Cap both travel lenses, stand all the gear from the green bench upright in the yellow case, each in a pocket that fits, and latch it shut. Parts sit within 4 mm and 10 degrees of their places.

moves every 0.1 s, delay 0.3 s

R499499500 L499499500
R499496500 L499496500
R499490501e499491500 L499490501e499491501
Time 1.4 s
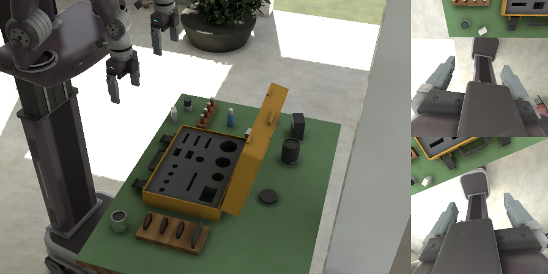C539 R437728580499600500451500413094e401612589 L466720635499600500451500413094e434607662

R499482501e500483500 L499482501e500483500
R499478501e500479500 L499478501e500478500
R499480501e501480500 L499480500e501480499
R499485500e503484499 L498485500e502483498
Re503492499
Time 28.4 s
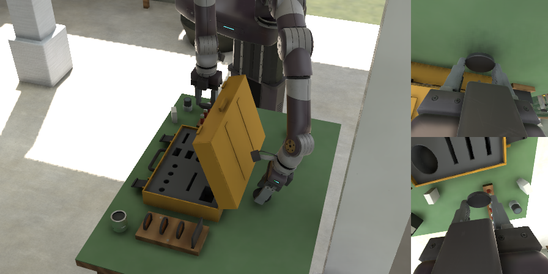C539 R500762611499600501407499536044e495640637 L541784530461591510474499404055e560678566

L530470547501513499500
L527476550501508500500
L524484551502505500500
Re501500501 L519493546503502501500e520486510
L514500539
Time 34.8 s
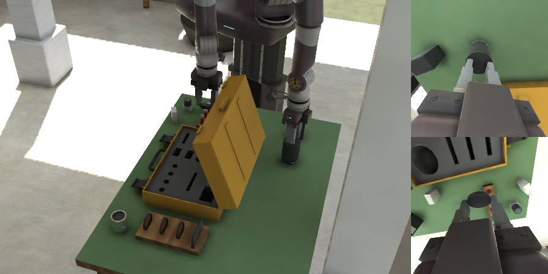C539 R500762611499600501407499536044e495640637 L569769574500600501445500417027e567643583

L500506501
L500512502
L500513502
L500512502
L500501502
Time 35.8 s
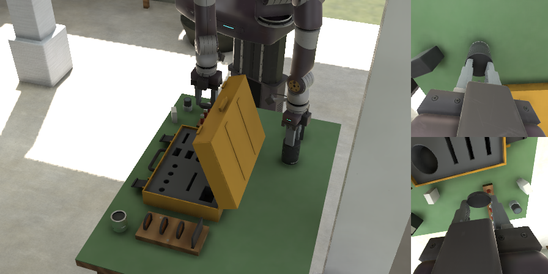C539 R500762611499600501407499537044e495640637 L569772574500600501445500417027e567645583

L500488503
L500491503
hold
hold
L496489499500499500540
L492478496499499500540
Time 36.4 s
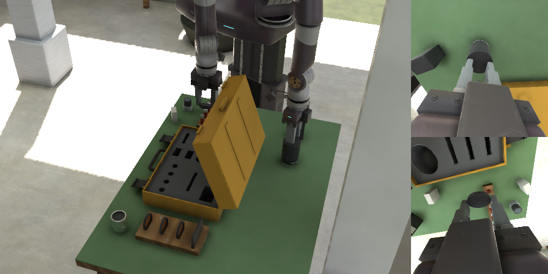C539 R500762611499600501407499537044e495640637 L569769574500600500445500417027e567642583

L487470494500498500540
L483465492500497500519
L483470493500497500500
L487479495
L490485497500498501500
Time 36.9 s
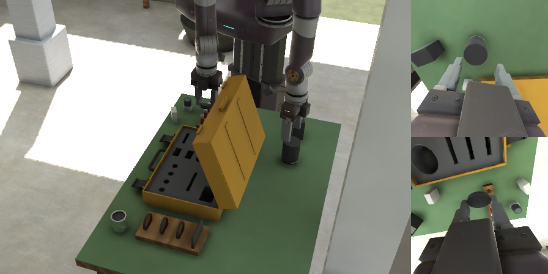C539 R500762611499600501407499537044e495640637 L566760572500600500446500416067e564634581

L490486498
L491486498500499500500
L492485498501499500500e493489506
L491485496501498500500
L488476497501497499500
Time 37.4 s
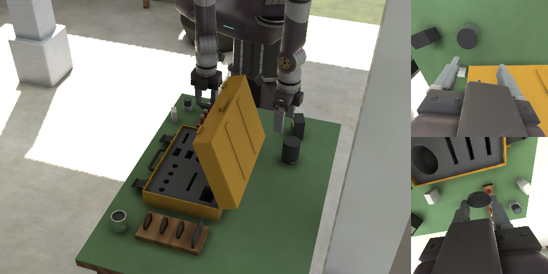C539 R500762611499600501407499537044e495640637 L559750569499600500450499414076e558622580

L478462491500496499500
L468455489500496500500
L464451488500496500500
L461451486500496500500
L460454486501496501500
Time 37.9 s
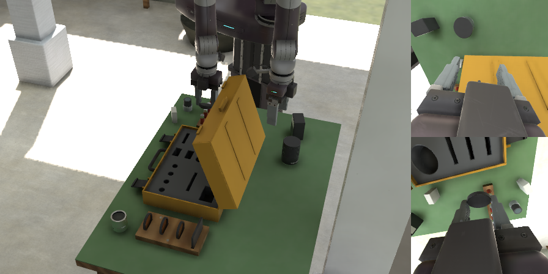C539 R500762611499600501407499537044e495640637 L551738566500600500453500412076e552614587

L460460486501496501500
L460469485500496501500
L460481486500496501500
L460493488500496501500
L464502490500496501500
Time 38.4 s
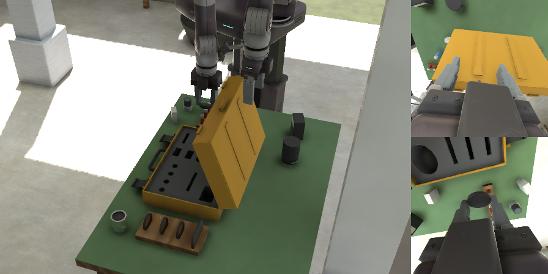C539 R500762611499600501407499537044e495640637 L531713558501600501460501408076e543603601

L472506494500497501500
L481506498500498501500
L491503500
hold
hold
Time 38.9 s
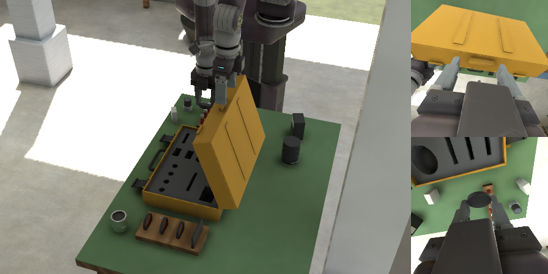C539 R500762611499600501407499536044e495640637 L512710551501600501467501406076e534607598

hold
hold
hold
L499499502
hold
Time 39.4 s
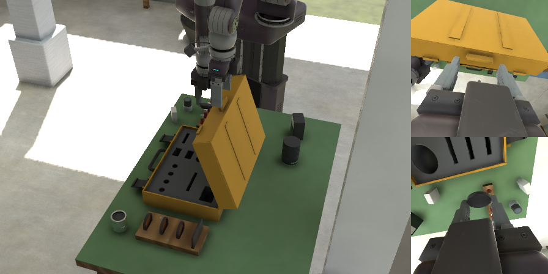C539 R500762611499600501407499536044e495640637 L510711551500600501468501405076e533608598

hold
L500505503
L500512503
L500513502
L500511502
hold
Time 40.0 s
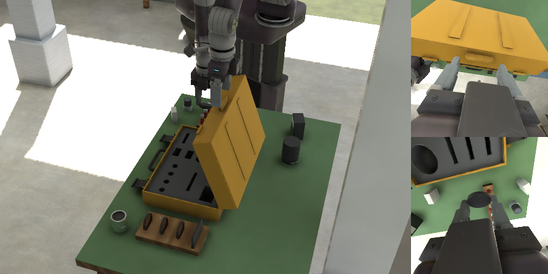C539 R500762611499600501407499537044e495640637 L510711551500600501468501405076e532609597

L500500502
hold
hold
L500499502499500500476
hold
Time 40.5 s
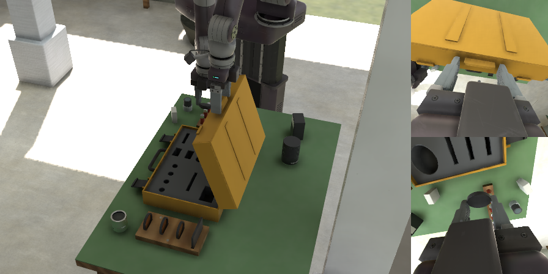C539 R500762611499600501407499537044e495640637 L510717551500600501468501405076e531611595

L500499501
hold
L502498501
L509497499
L519496495500500500490
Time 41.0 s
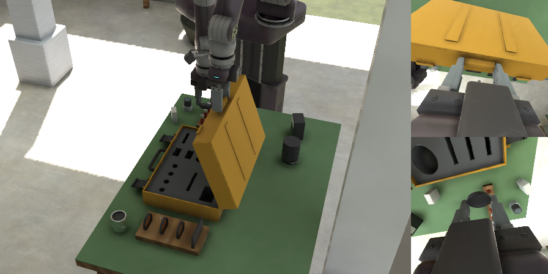C539 R500762611499600501407499537044e495640637 L510717551500600500468500405060e531610595

L530496492
L537497489
L540500488
L539503488
L538506489
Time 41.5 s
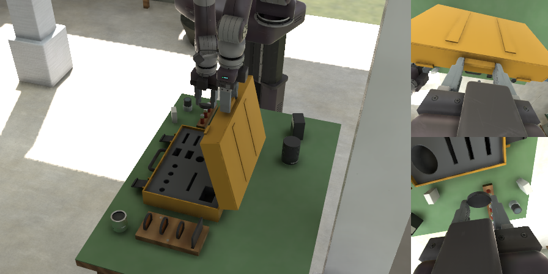C539 R500762611500600501407499537044e495640637 L517716549499600501468500405060e536610594

L537509489
L529508492
L519506495
L509503498
hold
